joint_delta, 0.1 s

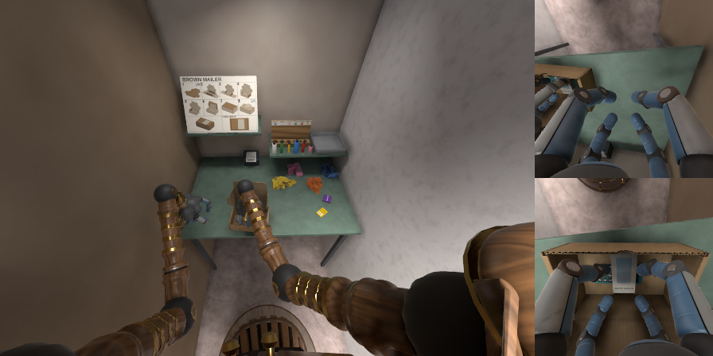R joints -47 24 33 80 -14 -96 -17, 658 10 55, 5 -2 -100, 85 53 4, 72, tips 0 -46 179, 45 -1 179, -1 46 179, -45 1 179. L joints 7 11 3 105 15 -105 -61, 652 259 146, 21 -22 -95, -51 80 -30, 44, tips 0 32 179, 32 0 179, 0 -31 179, -32 0 179. Torso joints 530. Base. Head -8 47. Camera 116 -9 973, 67 -10 -74, -14 -99 0

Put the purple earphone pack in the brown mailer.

R463455481604487491531498t500501500i499500500m501499500r500500500 L500500500501500500500501t500501500i500500500m500500500r500500500 B500500500
